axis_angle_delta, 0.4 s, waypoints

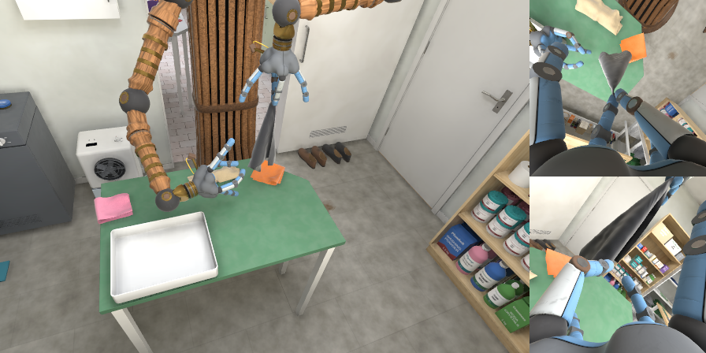R 604 -144 1061, -24 97 9, 97 24 0, 29, tips 0 -24 179, 146 0 158, 0 24 179, -146 0 158. L 542 3 1312, 0 0 -100, -98 18 0, 0, tips 0 6 182, 115 0 177, 0 -9 183, -115 0 177. Base. Camera 1398 -402 1860, -64 30 -70, 34 94 9

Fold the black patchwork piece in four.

right position: -1.3 1.5 -0.7; rotation: -0.08 -0.16 0.98 1.9; index: 0.0 0.0 -0.1; middle: 0.0 0.0 0.0; ring: 0.0 0.0 0.0
left position: -1.1 0.0 0.1; rotation: 0.01 0.00 -1.00 7.9; thumb: 0.0 -2.0 -1.1; index: 0.0 0.0 0.0; middle: 0.0 3.1 -1.9
base: 0.0 0.0 0.0
